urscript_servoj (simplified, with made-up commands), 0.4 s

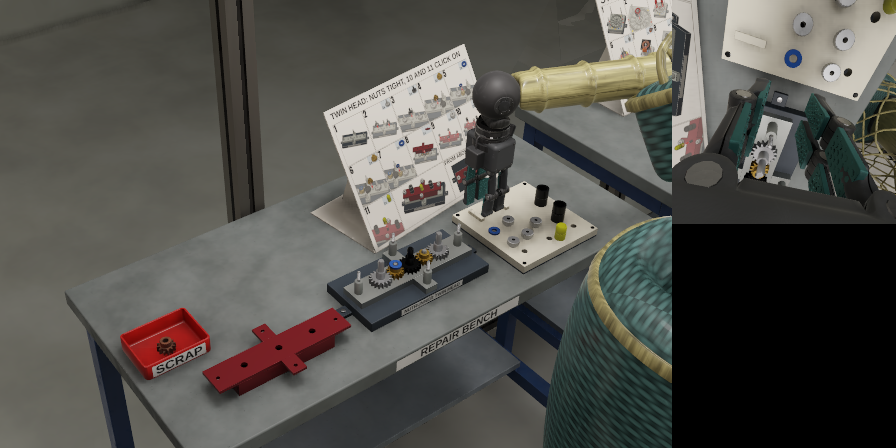R joints 108 63 78 124 -81 -89 -25, 602 -277 121, 1 0 -100, -99 11 -1, 38. Torso joints 611. Base. Camera -318 967 1211, 58 -54 -60, -68 -73 0
servoj([1.8911, 1.1056, 1.3551, 2.1556, -1.4175, -1.5498, -0.4310])
rq_move(169)
set_torso([0.611])
set_base([0.000, 0.000, 0.0000])

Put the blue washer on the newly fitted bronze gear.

servoj([1.8660, 1.1806, 1.3114, 2.1625, -1.4763, -1.5237, -0.4982])
set_torso([0.613])
set_base([0.000, 0.000, -0.0002])
